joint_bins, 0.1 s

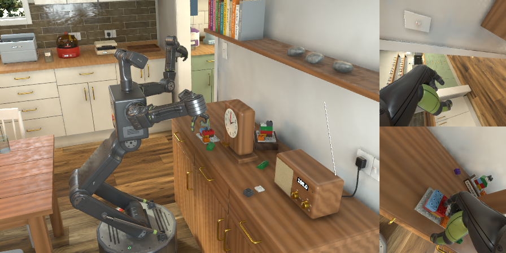R joints 115 40 -107 130 73 -81 88, 397 -121 63, -10 -10 -99, 99 3 -11, 51, tips 15 2 124, 13 93 125, 6 44 74, -10 41 65, -22 40 58. L joints 79 24 12 87 -23 -115 -55, 480 541 304, -8 61 -79, -99 -12 1, 26, tips 15 -18 124, 15 -75 126, 7 -43 74, -10 -40 66, -22 -39 59. Torso joints 331. Base. Camera -191 -1800 888, 27 87 -41, 95 -31 -2

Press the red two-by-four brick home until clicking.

127 128 126 127 131 130 127 132 128 128 128 128 128 128 128 128 128 128 128 128 128 128 128 128 128 128 128 128 128 128 68 128 128 128 128 128 128 128 128 128 128 128 128 128 128 128 128 128 128 128
